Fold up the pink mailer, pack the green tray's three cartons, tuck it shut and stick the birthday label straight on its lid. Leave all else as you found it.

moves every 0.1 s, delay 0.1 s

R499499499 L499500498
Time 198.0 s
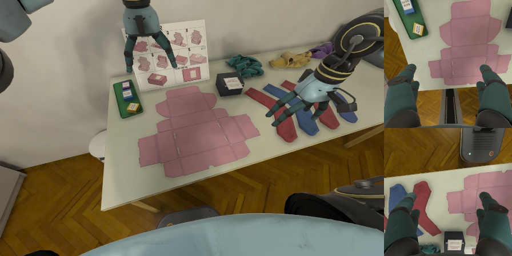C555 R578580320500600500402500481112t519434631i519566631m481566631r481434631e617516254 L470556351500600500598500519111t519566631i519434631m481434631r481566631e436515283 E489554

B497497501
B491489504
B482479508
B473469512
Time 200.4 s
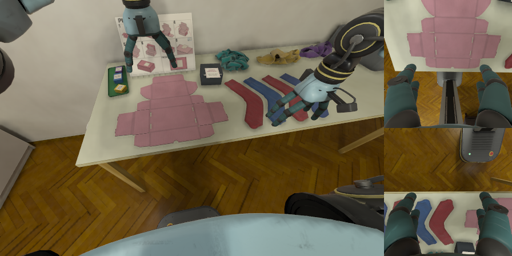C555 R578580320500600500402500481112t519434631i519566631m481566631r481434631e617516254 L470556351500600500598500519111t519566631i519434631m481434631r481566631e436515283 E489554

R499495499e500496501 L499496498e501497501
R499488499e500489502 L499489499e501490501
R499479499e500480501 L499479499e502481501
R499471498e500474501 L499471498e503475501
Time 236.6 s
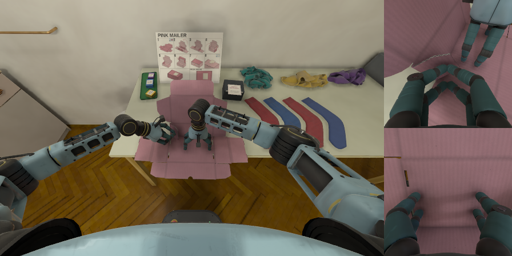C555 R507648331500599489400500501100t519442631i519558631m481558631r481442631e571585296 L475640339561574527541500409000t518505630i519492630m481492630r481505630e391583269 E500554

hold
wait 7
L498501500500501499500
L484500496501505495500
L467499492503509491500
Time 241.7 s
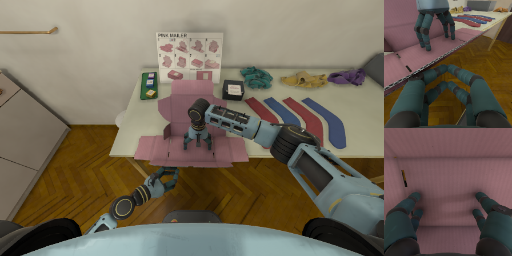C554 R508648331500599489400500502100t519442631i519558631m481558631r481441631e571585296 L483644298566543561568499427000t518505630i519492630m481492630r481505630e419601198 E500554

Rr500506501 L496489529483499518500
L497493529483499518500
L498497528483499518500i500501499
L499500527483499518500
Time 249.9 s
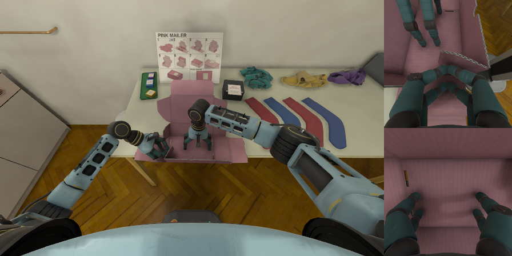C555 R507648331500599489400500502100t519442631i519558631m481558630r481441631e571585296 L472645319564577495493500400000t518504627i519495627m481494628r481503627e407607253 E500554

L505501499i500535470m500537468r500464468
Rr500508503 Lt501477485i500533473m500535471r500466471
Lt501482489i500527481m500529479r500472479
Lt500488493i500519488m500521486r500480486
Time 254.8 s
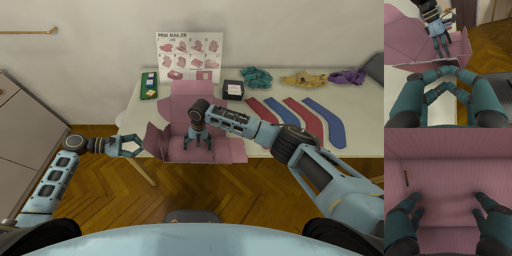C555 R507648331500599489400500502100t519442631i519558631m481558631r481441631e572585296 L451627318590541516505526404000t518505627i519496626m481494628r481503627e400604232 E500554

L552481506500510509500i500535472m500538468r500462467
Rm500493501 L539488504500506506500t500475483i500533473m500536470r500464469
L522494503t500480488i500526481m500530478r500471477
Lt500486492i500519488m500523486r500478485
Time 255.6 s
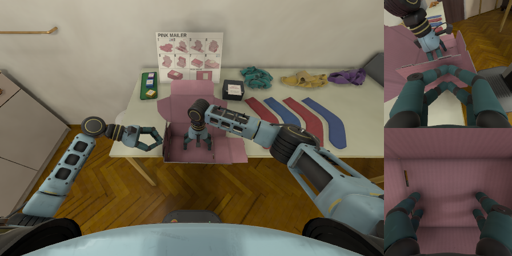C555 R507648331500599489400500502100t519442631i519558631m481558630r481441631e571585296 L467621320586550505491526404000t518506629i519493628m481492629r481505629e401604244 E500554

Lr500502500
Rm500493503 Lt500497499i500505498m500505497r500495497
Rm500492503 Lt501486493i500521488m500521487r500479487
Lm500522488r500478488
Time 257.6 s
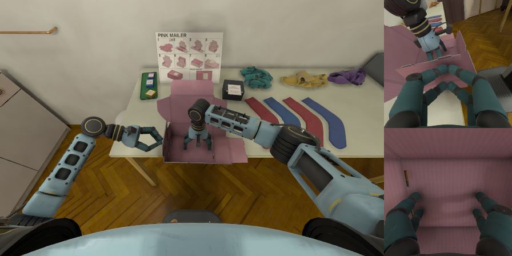C555 R507648331500599489400500502100t519442631i519558631m481558631r481442631e571585296 L467621320586550505491526404000t518506628i519494628m481493628r481504628e401604244 E500554

Lt500478485i500531476m500533474r500468474
Lt500475483i500534472m500536470r500465470
Lt501474482i500536470m500538468r500463468
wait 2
Lt500476483i500534472m500536470r500465470
Lt500481488i500527480m500530478r500471478
Lt500487493i500520488m500523486r500479486
Rm500491502 Lt500493496i500511493m500514492r500487492
Lt500499500i500502499m500505498r500496498
Lt500504502i500495502m500498501r500503501
Lm500498501r500503501
hold
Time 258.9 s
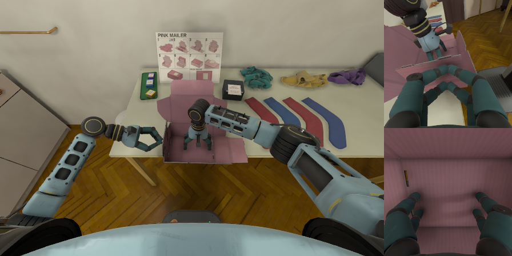C555 R507648331500599489400500502100t519442631i519558631m481558631r481442631e571585296 L467621320586550505491526404000t519506629i519493628m481492629r481505628e401604244 E500554

Rr500513503 Lt500495497i500509496m500509495r500492495
Rr500513502 L500500500500499501500t500483490i500525484m500525483r500475483
L492499500498494503500t500486493i500521489m500521488r500479488
L481498501495488506500t500486493i500521488m500522487r500478487
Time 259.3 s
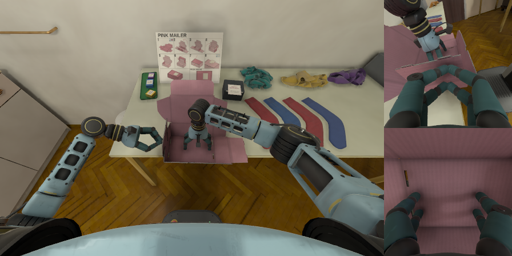C555 R507648331500599489400500502100t519442631i519558631m481558631r481442631e571585296 L466621320586551507493525403000t519505628i519495627m481494628r481504627e400604243 E500554

L473497501493484508500t500483491i500524484m500526483r500474483
L479498501494487507500t500480488i500529480m500531479r500470479
Rr500513503 Lt500477486i500532476m500534475r500467475
L497500501499497501500t500475483i500535471m500537469r500464469
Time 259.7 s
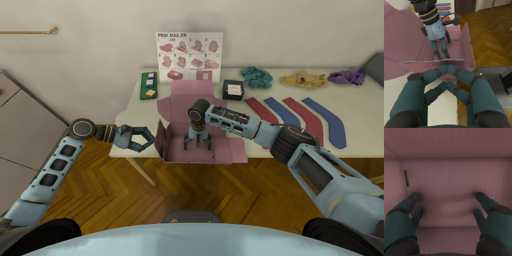C555 R508648331500599489400500502100t519442631i519558631m481558631r481442631e571585296 L459620320580558516506519402000t519504628i519495628m481494628r481503628e396601239 E500554

Lt500474482i500536469m500538467r500463467
Lt500480487i500530477m500532475r500469475
Lt500485491i500523485m500525483r500477483
R501501501500500500500 Lt500492495i500514491m500517490r500485490
Lt500498499i500505497m500508496r500494496
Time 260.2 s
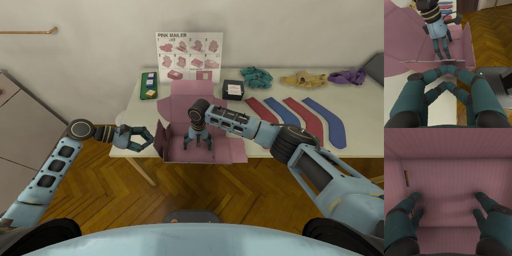C555 R507648331500599489400500502100t519442631i519558631m481558631r481442631e571585296 L458620320580558516507519402000t519504628i519495628m481493628r481503628e396601238 E500554

Rr500513503 Lt500504502i500495502m500497501r500503501
Lt500504502r500503501
Rr500509502
Rm500494501r500508502 Lt500494497i500510495m500511494r500490494
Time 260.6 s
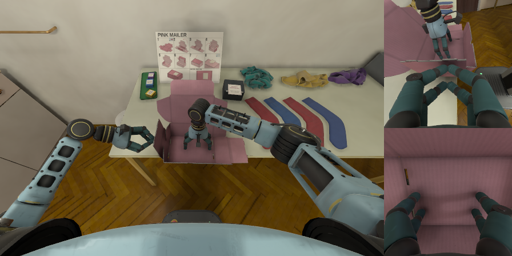C555 R508647331500599490400500502100t519442631i519558631m481556632r481446632e572584295 L458620320580558516506519402000t519507629i519491629m481491629r481506629e396600237 E500554

R500502498m500495501r500507502 Lt500481488i500528481m500528480r500473480
Rr500506501 L500500499t500472479i500539466m500538465r500463465
R501506497497500501500m500496501r500505501 L497499499499497502500t500479486i500530476m500530475r500470475
R502509495495500501500m500497501 L493498499498494503500t500484490i500525482m500525481r500475481
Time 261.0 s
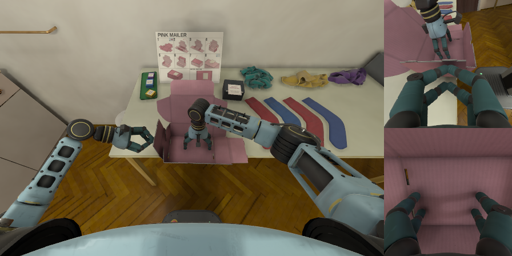C555 R507647331500599489400500502100t519442631i519558631m481555632r481446633e571584295 L458620319580558516507519402000t519504627i519495627m481494627r481503627e395600237 E500554

Rr500504501 L487496499497491506500t500496496i500512491m500512491r500489491
Rm500498500r500503500 L483495501497492508500t500520504i500484503m500484503r500518503
Rm500499500 L483493503499500510500t500536504i500463504m500463504r500539504
Rr500502500 L487491504503510510500t500536504i500461505m500462505r500540505
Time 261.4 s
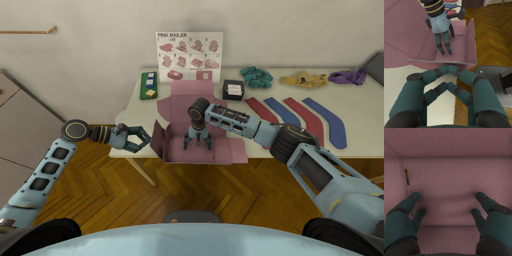C555 R508647331500599487400500502100t519442631i519558631m481555632r481446632e571584295 L453620320574564521514516402005t519513629i519491627m481490627r481509627e393597236 E500554

R502509495m500500501r500501501 L491490505505517510500i500472502m500472502r500529502
Rm500500501r500500501 L493489505506519510500t500508500i500488500m500488500r500512500
L493489505506520511500i500497500m500498500r500503500
R502507494m500501500r500499500 L493489505507520511500t500498500i500501500m500501500r500499500
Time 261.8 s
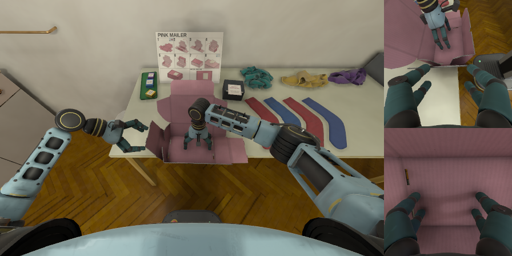C555 R508647331500599488400500502100t519442631i519558631m481555632r481446632e571584295 L450616321569572512494522403068t519543632i519459631m481457631r481542631e390593245 E500554

R502497491501500501500m500502500r500498501 L494489505507520511500t500498500m500502500r500498500
R503483488504500500500t499504500i500494501m500496500r500504500 L494489505506520510500t500498500i500502500m500502500
R505463490506500501500m500496500r500504500 L494489504506520510500t500498500m500502500r500498500
R507447493506500500500t500504499i500494500r500503499 L495489503506519510500m500502500r500498500
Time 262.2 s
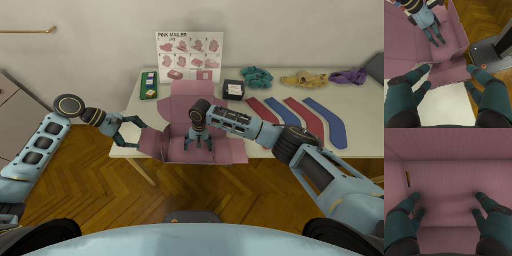C555 R508645328500600491400500502096t519444631i519556631m481555632r481446632e575583294 L447613322561579502468527409064t519541632i519460631m481459631r481541631e389590253 E500554

R508441496505500500500t500504500i500496500m500497500r500503500 L499491503507519511500i500501500
R509442497504500500500t500505500i500496500m500497500r500503500 L505492503507519511500i500501500m500502500
R512453499502505502500t500506500i500495500m500496500r500504500 L514495504507520511500t500499500r500499500
R515466498500511503500t500505500 L522497503506520511500i500501500r500499500
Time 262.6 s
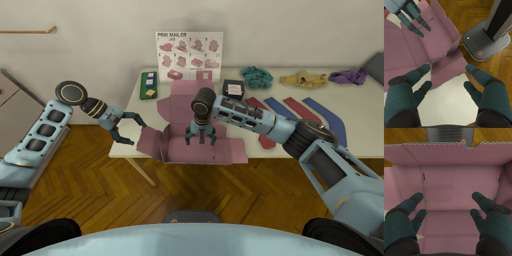C555 R510628327499600497400499502087t519448631i519551631m481552632r481449632e580579296 L446610324552585496448528420063t519540632i519460631m481460631r481540631e390588259 E500554

R518482499498517505500t500505500i500496500m500496500r500504500 L529499503506520511500i500501500r500498500e516497531
R519493499497520506500t500505500i500495500m500496500r500504500 L534501502507520510500e515494530
R519500499496522507500t500505500r500504500 L536502501507519510500i500501500r500499500e515490531
R519502498496522507500t500505500i500495500m500496500r500504500 L537502501507519510500e517489531
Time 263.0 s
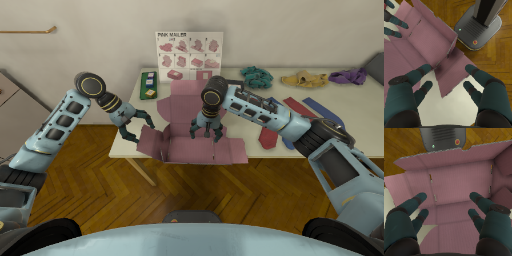C555 R516620327493600497403494522074t519455631i519546631m481547631r481454631e588578293 L455610325538592491425525439061t519539632i519461631m481461631r481538631e396586271 E500554

R519502498496522507500t500505500i500495500m500496500r500504500 L536501501507519510500e520488532
R519502499496522507500t500505500i500495500m500496500r500504500 L536501502507520510500e522487532
R519503499496522507500t500505500i500495500m500496500r500504500 L536502501506520510500e523485531
R519503499496522507500t500505500i500495500m500496500r500504500 L536502501506520510500e525483531
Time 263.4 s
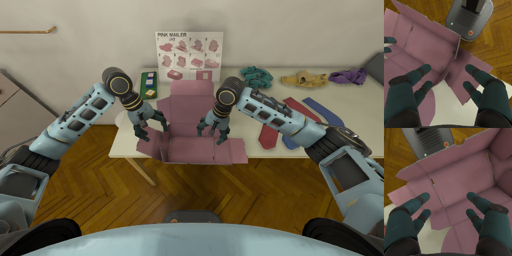C555 R522620327483598495412488547063t519461631i519541631m481543631r481458631e595580287 L467611326524597492410519460061t519539632i519461631m481461631r481538631e403582282 E500554

R519503499496522507500t500505500i500495500m500496500r500504500 L536502501507519510500e526482529
R518503498496522507500t500505500i500495500m500496500r500504500 L536502501507519510500e529482528
R518502498496522507500t500505500i500495500m500496500r500505500 L535503501507519510500e532486525
R518502498496522507500t500505500i500495500m500496500r500505500e522498480 L534506501506519509500
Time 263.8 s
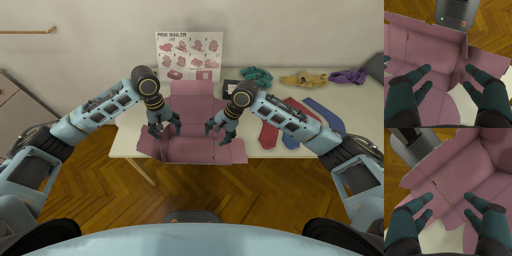C555 R528621327474596496429484568052t519467631i519535631m481539631r481462631e602581281 L479612327510599495402509483061t519539632i519461631m481461631r481538631e412576292 E500554

R519502498496522507500t500505500i500495500m500495500r500505500 L529517501505516507500
R518503499496522507500t500505500i500495500m500495500r500505500 L523529500504511505500
R518503498496522507500t500505500i500495500m500495500r500505500 L516543500503506503500
R517502498497522507500t500505500i500495500m500495500r500505500 L511554499
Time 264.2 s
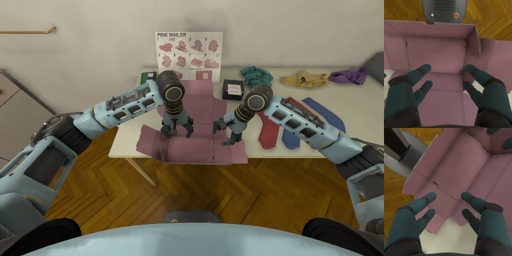C555 R533622327466594499448482583042t519472631i519531631m481535631r481467631e607580276 L488617328501600499400501500061t519539632i519461631m481461631r481538631e419576295 E500554

R517502498497522507500t500505500i500495500m500495500r500506500 L507560499
R518502498496522507500t500505500i500494500m500494500r500506500 L505561498
R518503498496522507500t500505500i500494500m500494500r500506500 L503550498
R518503498496522507500t500505500i500494500m500494500r500506500 L502538498
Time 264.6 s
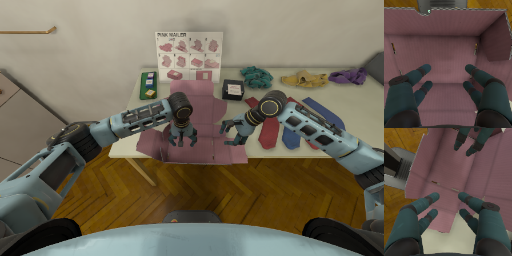C555 R540623327458591505476483596029t519479631i519524631m481529632r481473632e615578266 L491639328499600500400499502061t519539632i519461631m481461631r481538631e424584292 E500554

R517502498496522507500t500505500i500494500m500494500r500506500 L500528499
R517502498496522507500t500505500i500494500m500494500r500506500 L499523499
R517502499496522507500t500505500i500494500m500494500r500506500 L499516499
R518503498496522507500t500505500i500494500m500494500r500506500
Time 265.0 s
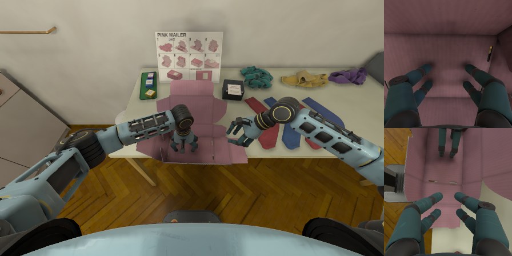C555 R546624327453587513503487599017t519485631i519518631m481522632r481480632e620574259 L492648328500600500400500502061t519539631i519462631m481462631r481538631e425587291 E500554

R518503500496523507500t500505500i500494500m500494500r500506500 Lt500499500
R517504500496523507500t500505500i500494500m500494500r500506500 Lt500498500
R516503500497522507500t500505500i500494500m500494500r500506500
R516503501497521507500t500505500i500494500m500494500r500506500
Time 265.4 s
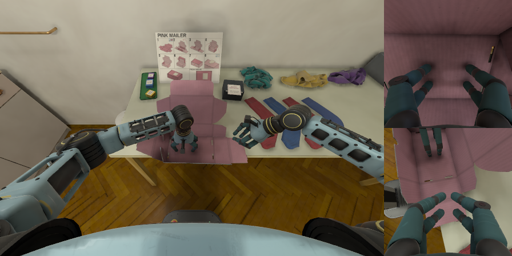C555 R552625327450584522531493595004t519491631i519511631m481516632r481487632e624569253 L492648329500600500400500502061t519539631i519462631m481462631r481538631e425587292 E500554

R514506508497515508500t500505500i500494500m500494500r500506500 Lt500497500m500501500
R510509517498508509500t500503500m500494500r500506500
R505514530500497511500m500494500r500505500
R501518539502489512500t500502499m500498499r500502499 Lt500497500
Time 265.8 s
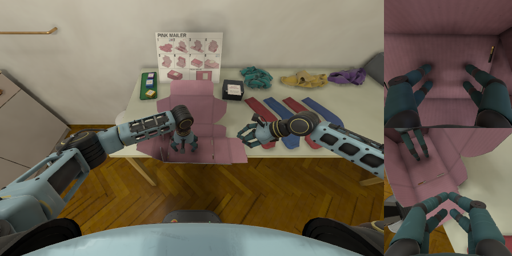C555 R557627331446580528546500589000t519494632i519508632m481509632r481493632e624570252 L492648329500600501400500502061t519539631i519462631m481462631r481538631e425587292 E500554

R498520545504483513500t500505498i500492497m500495498r500505498 Lt500496500i500500501
R496521547505481513500
R495522548505481513500m500495498r500505498
R494522548505482512500 Lt500496501r500499501
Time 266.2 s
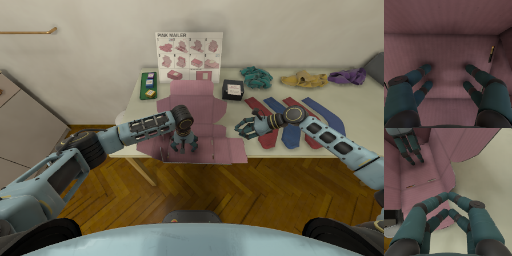C555 R557633343432571520531503595000t519495632i519507632m481508631r481494631e616581261 L492648329500600500400500502061t519539631i519462631m481462631r481538631e425587292 E500554

R492521546508485509500
R487520541510490505500t500504498i500493497 Lt499495501
R472517525508493503500
R460513510503495502500
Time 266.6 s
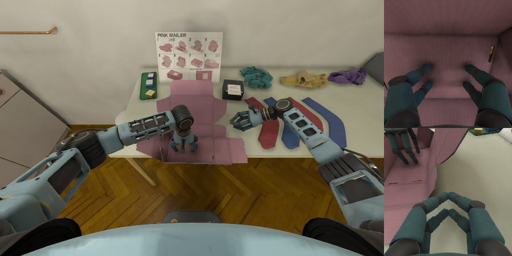C555 R554640359421560512513498599000t519495632i519507632m481508631r481495631e599589278 L492648328500600500400500502061t519539631i519462631m481461631r481538631e425587292 E500554

R465508501r500505498 Li500501501m500502501
R480504499500498500500t500503498i500494497
hold
Li500501501
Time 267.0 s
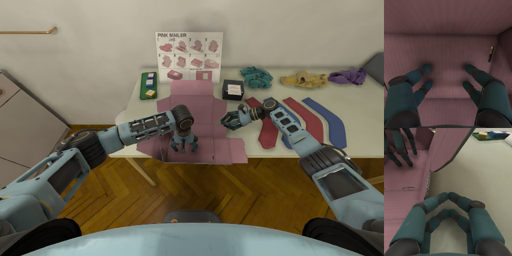C555 R544644361419558509508495600000t519494631i519506632m481508631r481495631e591591283 L492648328500600500400500502060t518538631i519461631m481461631r481538631e425587292 E500554

Lt500495500
Rr500504498 Lm500503500
Li500501501
Rt500503499 Lr500500499
R499500501i500495498
Ri500495498m500496498 Li500502501
Rt500503498i500496497
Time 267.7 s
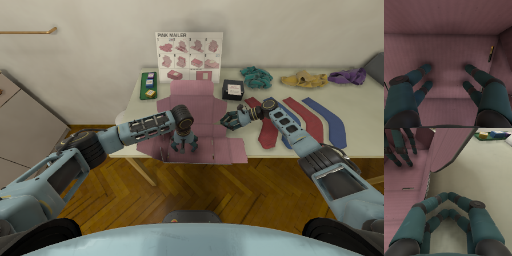C555 R543644361419558509508495600000t519494631i519506632m481508631r481495631e591591283 L492648328500600500400500502060t519538631i519462631m481461631r481538631e425587292 E500554

hold
Rt500502498 Lt500495500
Rt500502499 Lr500500501
hold
R500500493499499501500e506499497 Li500502500
R500500480498497502500 Lm500504500
R500499468497497503500
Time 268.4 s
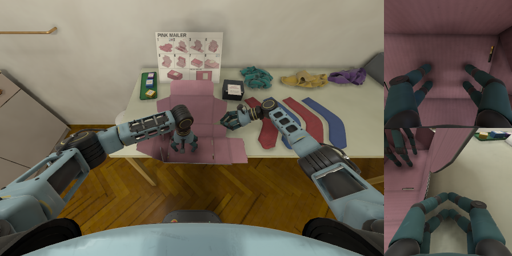C555 R543644360419558509507496600000t519494630i519506631m481508631r481495631e593591281 L492648328500600500400500502060t519538631i519462631m481462631r481538631e425587292 E500554

R499498462497499503500 Lt500495499
R495496461497504502500r500503498
R490492464498511499500t500501499i500496498
R483488468498516496500 Lt500498500m500503500
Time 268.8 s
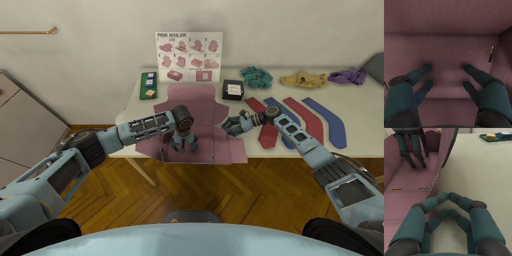C555 R543643348418556508509499600000t519494630i519507631m481507631r481495631e603593269 L492648328500600501400500502055t519535630i519463631m481463631r481539631e425587292 E500554

R477487473498518492500m500497498 Lr500499500
R472488479497519490500 Lt500501501m500502500
R468490486496519489500 Lr500498500
R466493492496516490500 Lt500502501i500500501
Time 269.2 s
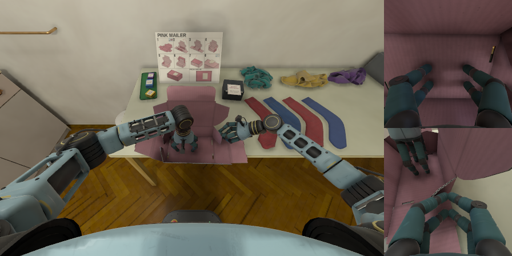C555 R536639340428565523530499595000t518494630i519507630m481508630r481494630e611588262 L492648329500600501400500502055t519534630i519463631m481463631r481539631e425587292 E500554

R464497500496513491500 Lt500503501m500501500
R469499504497508493500e486505518 Lt500504501
R480500505 Lr500497501
R492501503499502498500 Lt500505501i500499501
